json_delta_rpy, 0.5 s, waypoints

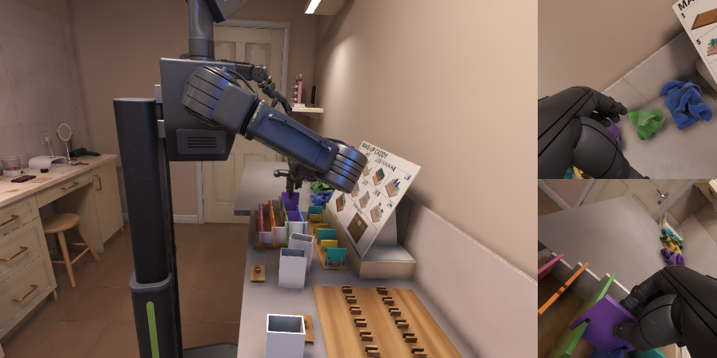R 372 145 131, 3 10 -99, 21 97 11, 0, tips 12 34 104, 20 45 105, 5 46 105, -9 36 47, -19 35 42. L 388 417 417, 0 0 -100, -100 0 0, 81, tips 13 10 103, 18 -89 104, 3 -89 105, -11 -90 102, -24 -88 86. Base. Camera 56 -761 497, 23 93 -30, 97 -23 4

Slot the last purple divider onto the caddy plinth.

{"right": {"position": {"x": 1.6, "y": 0.2, "z": -15.4}, "rotation": {"roll": -0.2, "pitch": 0.2, "yaw": 0.1}, "thumb": {"thumb_x": 5.1, "thumb_y": 29.1, "thumb_z": -16.0}, "index": {"index_x": -3.5, "index_y": -16.5, "index_z": -8.9}, "middle": {"middle_x": -0.8, "middle_y": -15.2, "middle_z": -8.8}, "ring": {"ring_x": 0.8, "ring_y": -0.7, "ring_z": 0.6}, "little": {"little_x": 0.3, "little_y": 0.0, "little_z": 0.0}}, "left": {"position": {"x": 0.6, "y": 0.3, "z": -0.2}, "rotation": {"roll": 0.1, "pitch": 0.0, "yaw": 0.0}}, "base": {"forward": 0.2, "left": 0.4, "turn_left": 0.0}}
